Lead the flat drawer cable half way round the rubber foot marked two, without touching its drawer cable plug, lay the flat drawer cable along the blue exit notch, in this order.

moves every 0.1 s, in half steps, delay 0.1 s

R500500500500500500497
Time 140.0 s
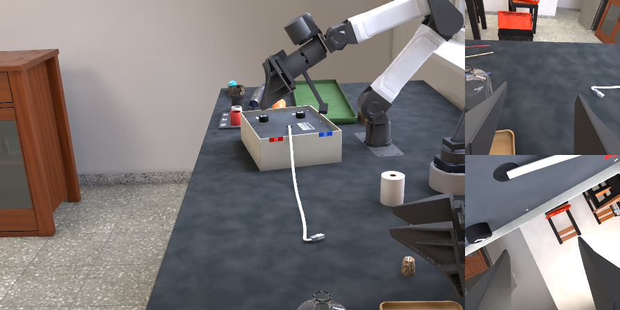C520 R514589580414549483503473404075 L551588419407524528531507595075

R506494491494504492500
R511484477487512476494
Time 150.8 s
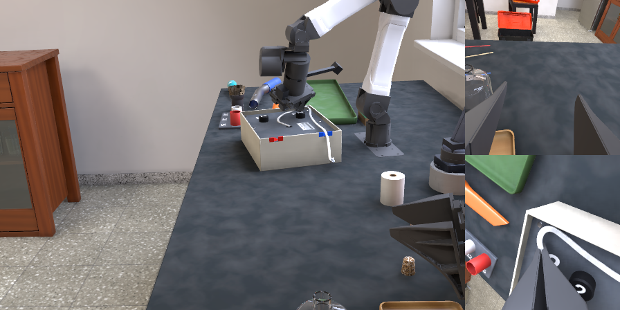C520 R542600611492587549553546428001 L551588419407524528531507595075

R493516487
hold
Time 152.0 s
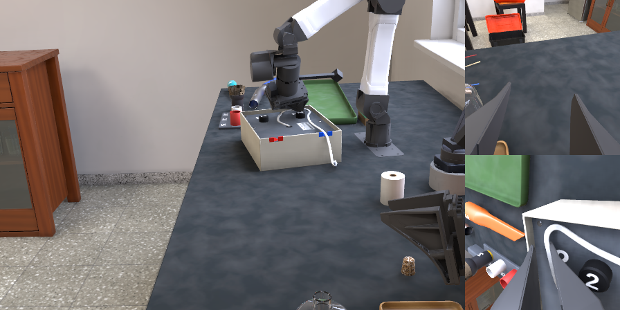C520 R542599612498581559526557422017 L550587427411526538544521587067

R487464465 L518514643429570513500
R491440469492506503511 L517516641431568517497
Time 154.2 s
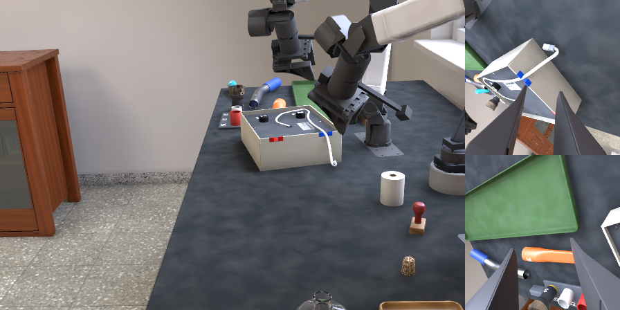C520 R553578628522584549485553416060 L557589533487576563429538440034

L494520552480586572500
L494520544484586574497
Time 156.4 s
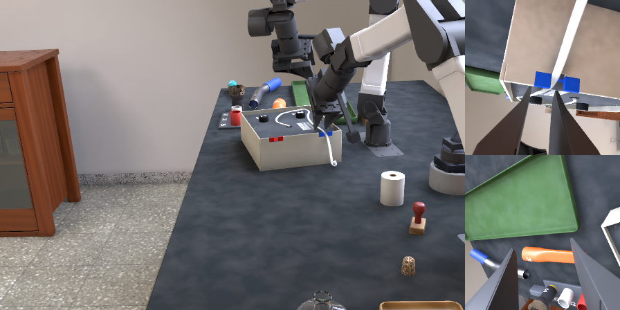C520 R553578628522584549485553416060 L548599567481567571403497477023

L496504516503494500495
hold
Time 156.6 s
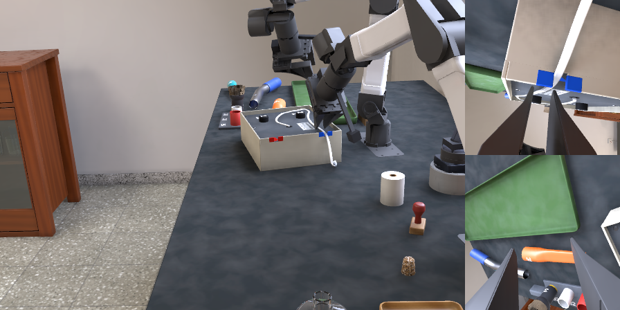C520 R553578628522584549485553416060 L548599568480567571403498475020

L497504514503496500495
hold
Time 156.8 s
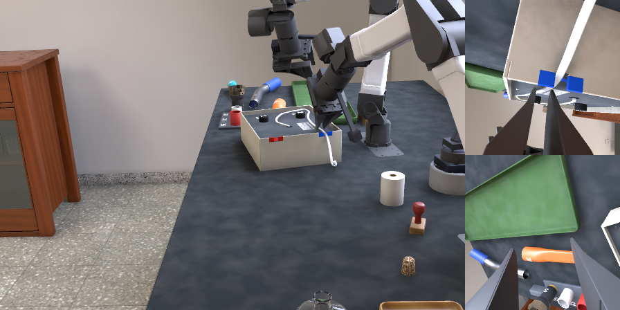C520 R553578628522584549485553416060 L548599568480567571403499474015

L495504514501498501497
hold
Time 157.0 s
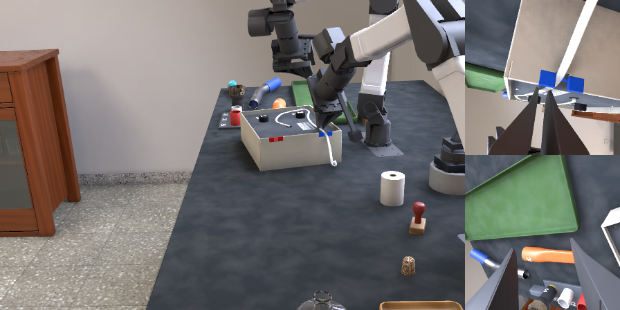C520 R553578628522584549485553416060 L548599568480567571404499474010

L495504514501498501497
L496506513
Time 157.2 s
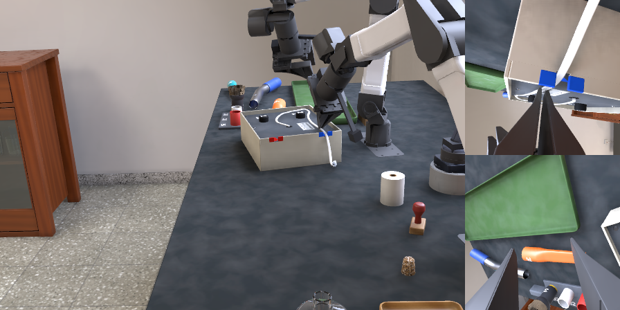C520 R553578628522584549485553416060 L548599568480567571404499474004

hold
hold
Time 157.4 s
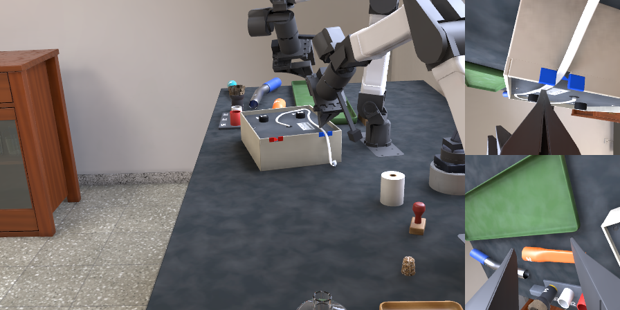C520 R553578628522584549485553416060 L548598568480567572404499474000

hold
hold
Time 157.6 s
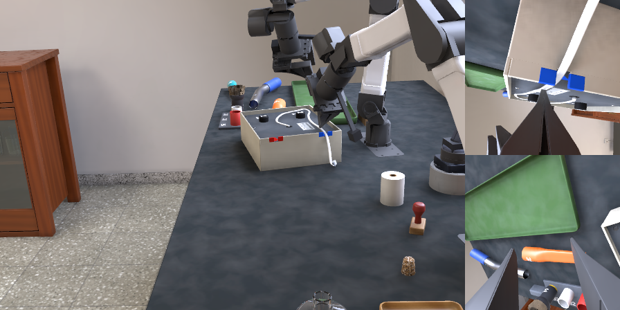C520 R553578628522584549485553416060 L548598568480567572404499474000

hold
L497508511501498501520
hold
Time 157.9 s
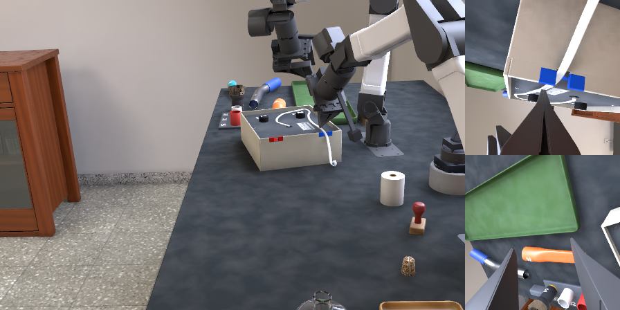C520 R553578628522584549485553416060 L548598568480567572404499474000

hold
hold
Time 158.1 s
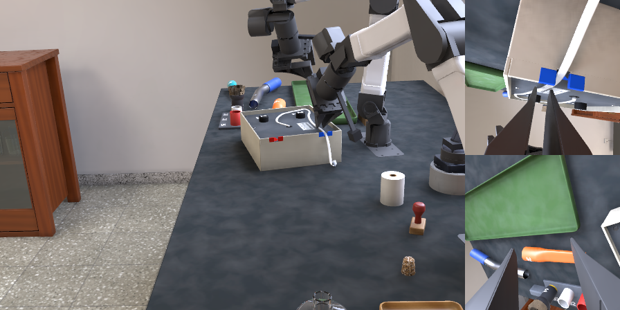C520 R553578628522584549485553416060 L548598568480567571404499474020

L497512509
L496520504
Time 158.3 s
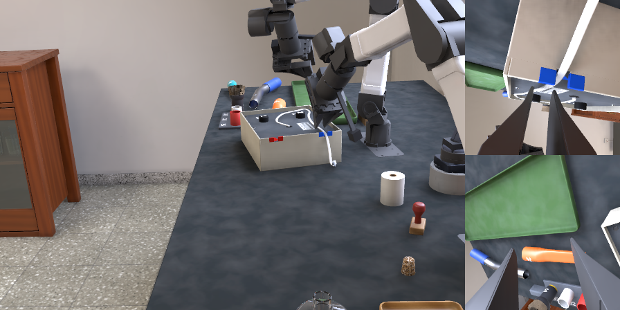C520 R553578628522584549485553416060 L548598568480567572404499474020

L496526501
L497532497
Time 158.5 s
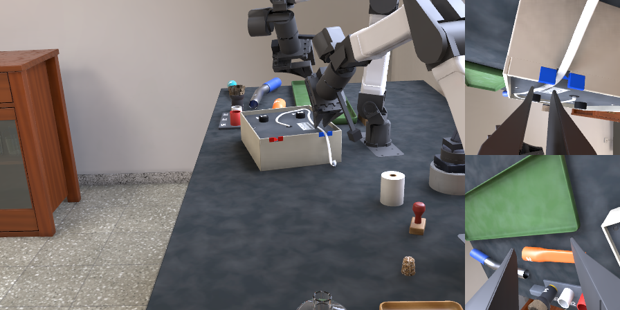C520 R553578628522584549485553416060 L548598568480566572404499474020

L498536493
hold
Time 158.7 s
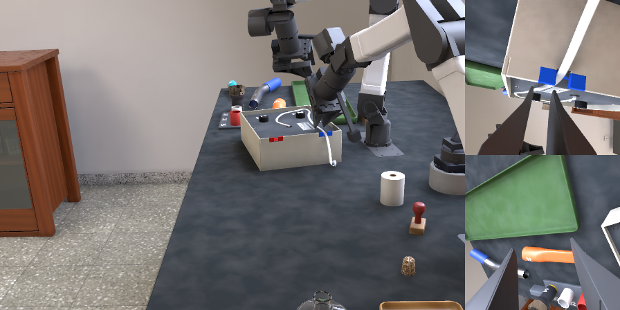C520 R553578628522584549485553416060 L548599569479566572404499474020

hold
hold
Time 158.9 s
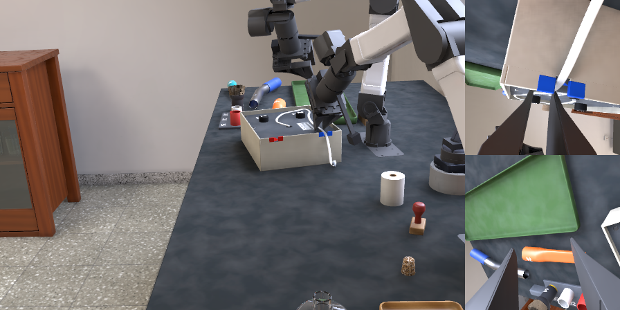C520 R553578628522584549485553416060 L548600569479565573404499474020

L503524491496500499495
hold
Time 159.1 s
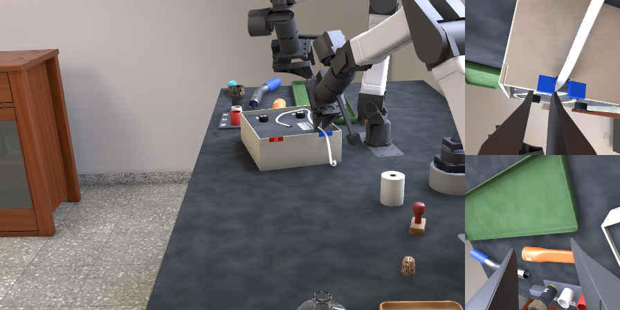C520 R553578628522584549485553416060 L548599569479565573404499474020

L501524490494500497495
hold
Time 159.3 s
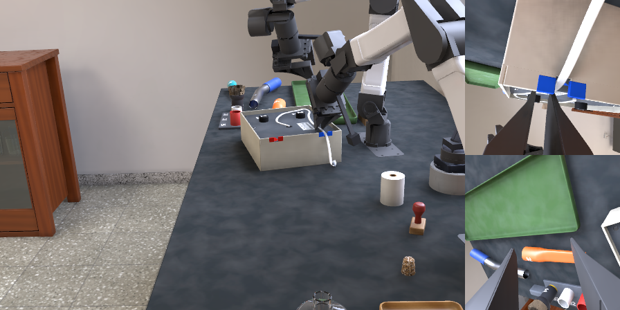C520 R553578628522584549485553416060 L548599569479564574404498474015

L503524489494500497497
hold
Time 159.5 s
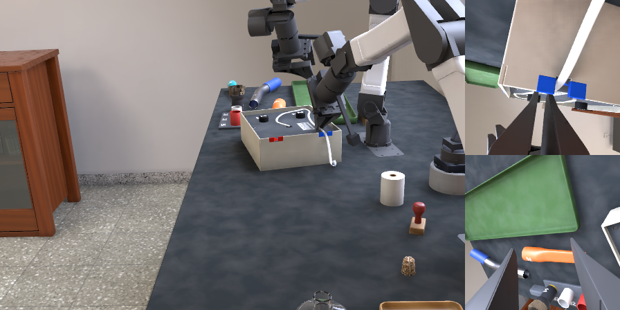C520 R553578628522584549485553416060 L548599569479564574404498474010

L504524490494500497497
hold
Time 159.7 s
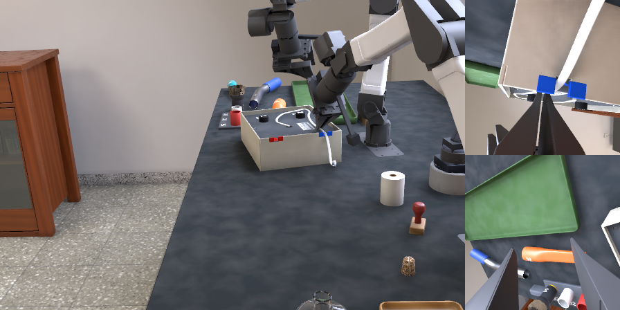C520 R553578628522584549485553416060 L548599569479564574404498474004

hold
hold
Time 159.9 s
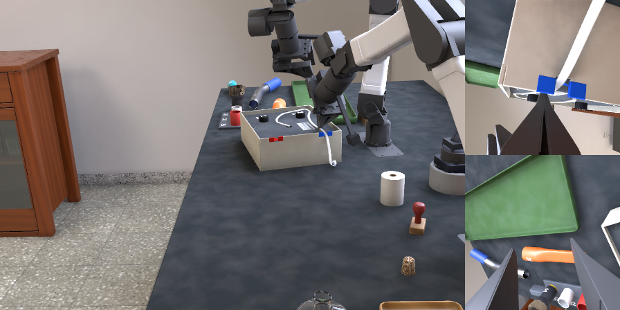C520 R553578628522584549485553416060 L548600569479564574404498474000

hold
hold
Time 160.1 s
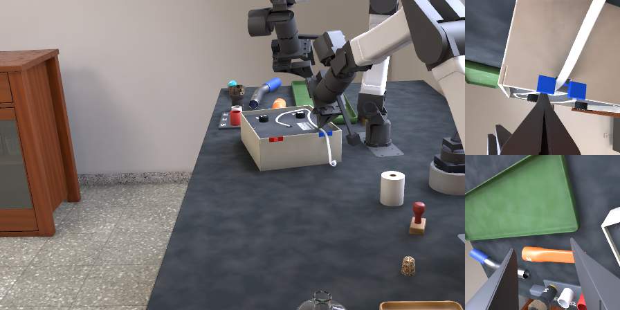C520 R553578628522584549485553416060 L548600569479564574404498474000

L504504493
L503486494
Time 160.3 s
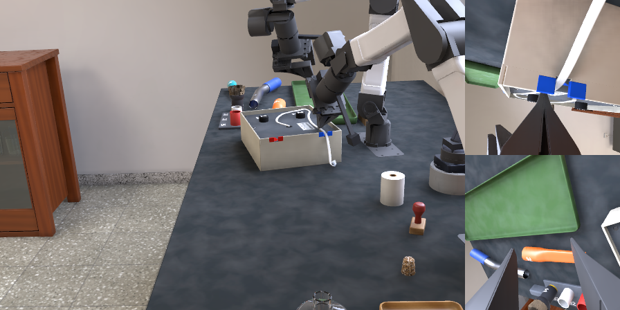C520 R553578628522584549485553416060 L548600569479564574404498474000

L504466493
L505446486494500497500
